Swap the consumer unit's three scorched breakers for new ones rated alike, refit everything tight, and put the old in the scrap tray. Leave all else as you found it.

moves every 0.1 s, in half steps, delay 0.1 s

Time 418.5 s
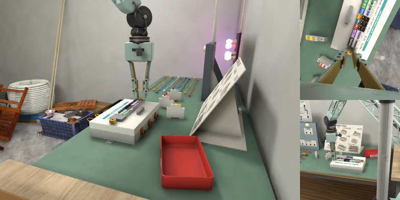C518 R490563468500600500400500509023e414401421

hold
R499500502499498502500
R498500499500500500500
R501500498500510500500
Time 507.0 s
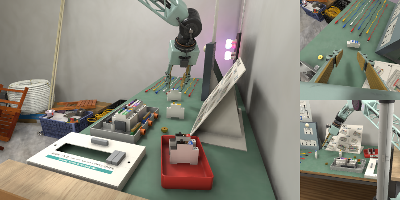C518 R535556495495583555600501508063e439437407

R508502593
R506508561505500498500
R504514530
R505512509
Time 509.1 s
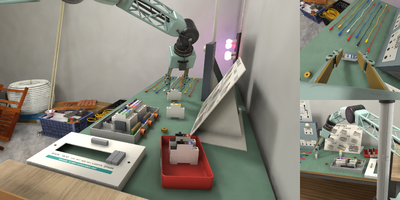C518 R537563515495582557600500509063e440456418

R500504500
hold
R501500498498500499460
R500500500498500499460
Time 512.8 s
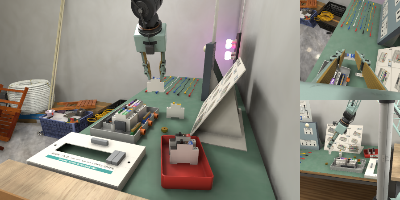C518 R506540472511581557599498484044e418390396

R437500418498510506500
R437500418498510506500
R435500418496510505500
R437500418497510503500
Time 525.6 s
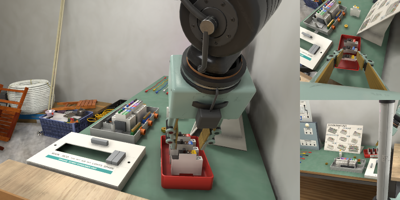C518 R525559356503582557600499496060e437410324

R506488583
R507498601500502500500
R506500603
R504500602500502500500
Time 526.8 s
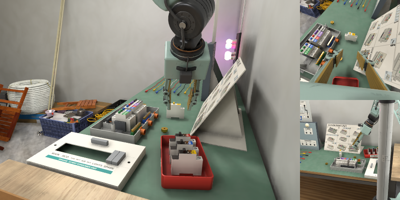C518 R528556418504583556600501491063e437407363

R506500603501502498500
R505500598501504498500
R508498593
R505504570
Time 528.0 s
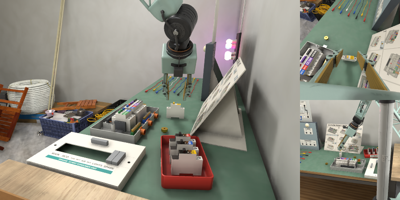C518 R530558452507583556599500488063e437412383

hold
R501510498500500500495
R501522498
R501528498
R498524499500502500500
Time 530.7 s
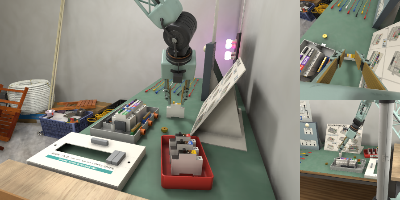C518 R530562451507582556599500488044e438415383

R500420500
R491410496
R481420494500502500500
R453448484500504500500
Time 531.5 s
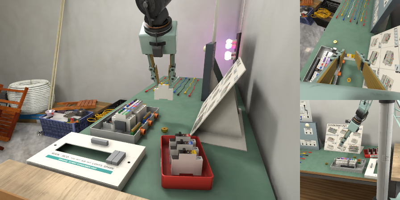C518 R513540445514582556598498479044e422388379

R407502468498508506500
R407500468498508506500
R408500467498508506500
R411502470498508504500
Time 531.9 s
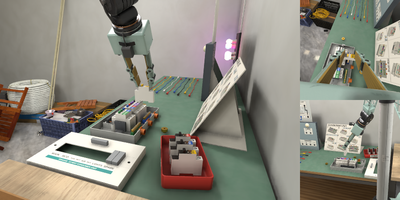C518 R492540437518582554596498471044e412375376

R423504476498506504500
R451508483
R477514492499500506500
R494512499500500504500
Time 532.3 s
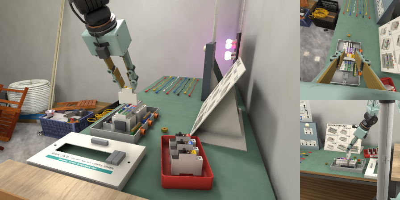C518 R478541432520582553594498466044e405368374

R499506502
R498502499
hold
hold
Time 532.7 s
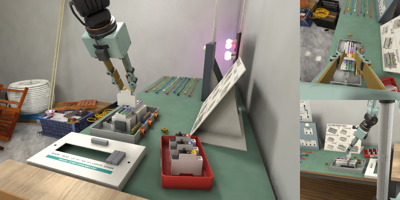C518 R478542432519583553594500466044e406369374

hold
R500508500
R501518498
R501522498
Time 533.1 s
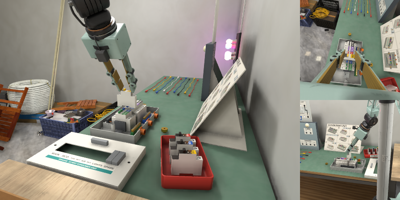C518 R477543432519583553594500466044e406369374

R500520500
R500512500
hold
hold
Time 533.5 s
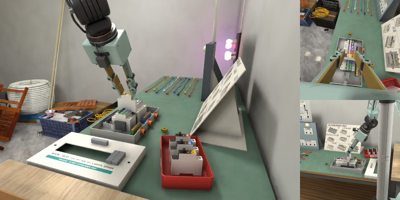C518 R478547432519582553594500466044e409372375

hold
R500512500
R500528500
R500546500
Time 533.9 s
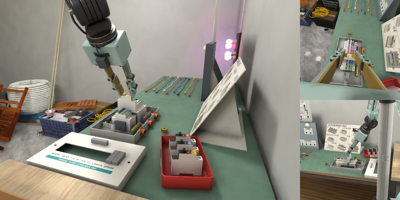C518 R478549432519582553594500466044e410373375

R500554500
R501548498
R500536500
R500524500
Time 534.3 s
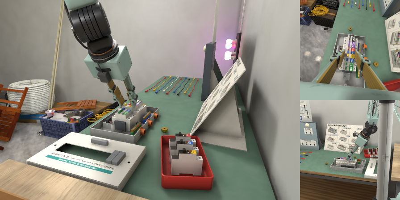C518 R478560432519582554594500467044e416381376

R499522502
R501518503
R502522505
hold
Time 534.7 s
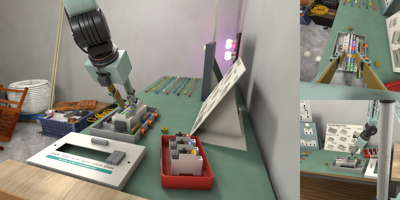C518 R478562432519582554594500466044e419383377

hold
R502514501
R500506500
R501500498
R501496498
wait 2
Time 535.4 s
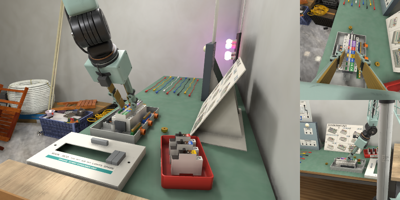C518 R478562432519582554594500466044e418383377

R499496497497500501514
hold
R499496497500500500500
hold
hold
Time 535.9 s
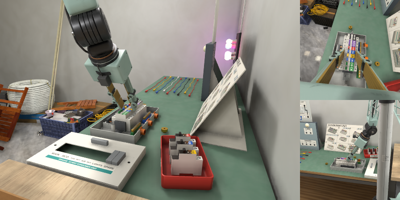C518 R478562432519582553594500466055e418383377

hold
R500492500
R500480500
R497468503497494501540
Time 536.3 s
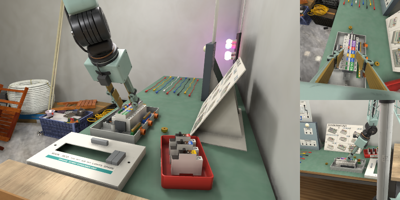C518 R478561432519582553594500466058e418382377

R493466506493482501540
R491472507489472504540
R487486505488466503540
R485498504486462503540
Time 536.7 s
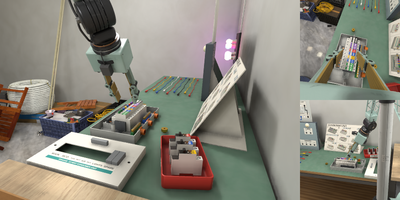C518 R476554433512585551598500478069e413377377

R484502506484458502540
R482504507480454500540
R479506508479448498529
R479506508477446497500
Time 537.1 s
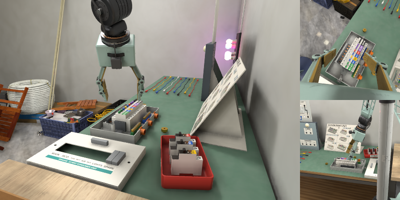C518 R473554434497591542600499510127e413378381

R479506508478446495500
R480504511480446491500
R480504511481444489500
R478506510481444488500
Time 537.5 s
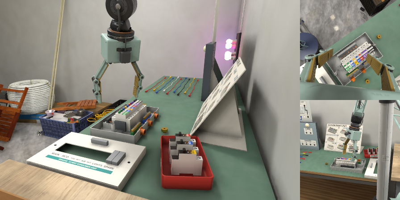C518 R468555435487596524587499550141e412380391

R478510510482446486500
R478510510484446482500
R480516511486448481500
R481528509488450482500
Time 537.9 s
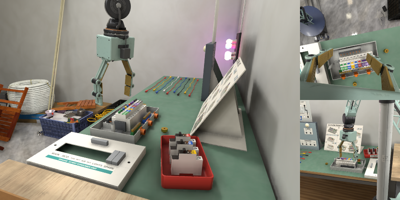C518 R464557437492599507558499581141e406379401

R486536507492462488500
R491534505496482494500
R497524501
R500512500
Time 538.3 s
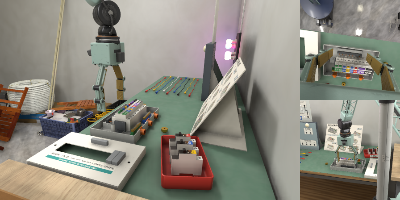C518 R461564439500600500533500594141e404380408

R500506500
hold
hold
hold
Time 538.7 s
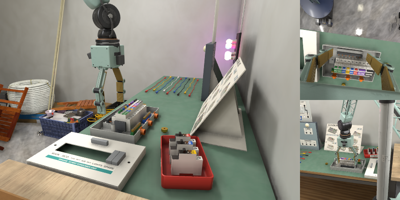C518 R461565439500600500534500594141e405381408

R498514499
R500530500
R499536502
R499530502
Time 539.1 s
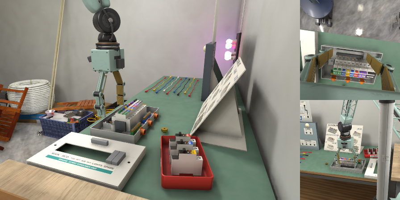C518 R461570439500600500534500594141e407384409

R500516500
R500506500
hold
R500500500500500500471
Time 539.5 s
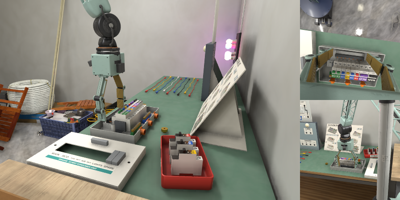C518 R461573439500600500534500594141e409386410

hold
hold
hold
hold
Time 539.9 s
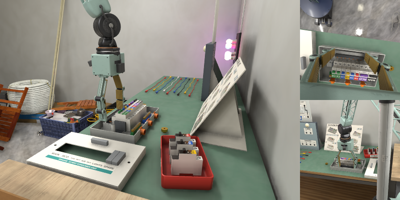C518 R461573439500600500534500594125e409386410

hold
hold
hold
R505500498
R512500497
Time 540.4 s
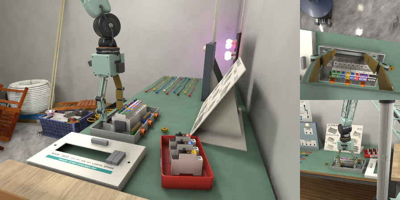C518 R461573439500600500534500594124e409386410

R516500494
R516500494
R516500494
R515500496
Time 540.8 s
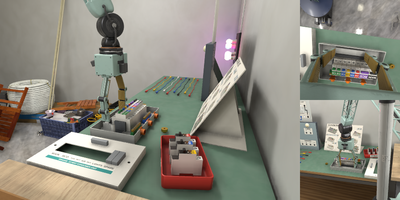C518 R464573438500600500534500594124e410387409

R511500496
hold
hold
R504500500
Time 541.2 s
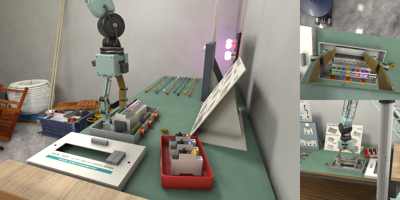C518 R464573438499600500534500594124e410388409

R502500501499500497516
hold
R503500499
hold
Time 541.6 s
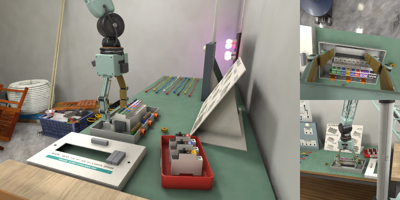C518 R465573437500600500534500594140e410387409

R500496500
R500486500500500500500
R502472501
R503448497
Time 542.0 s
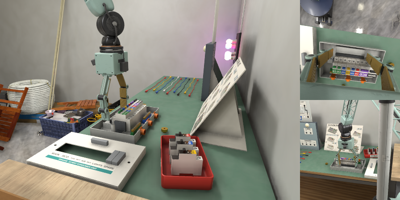C518 R465571438500600500534500594141e409387409

R504430491500500500460
R502434470500500500460
R497454446499500502460
R494478423499500502460
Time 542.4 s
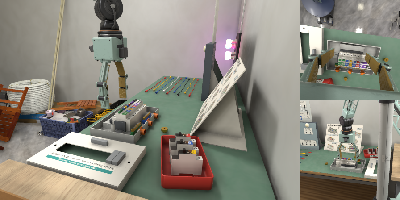C518 R465557433501600500533500594125e404378404

R491494411499500502460
R491500405500500500460
R492502403499500502460
R490500402497500501460
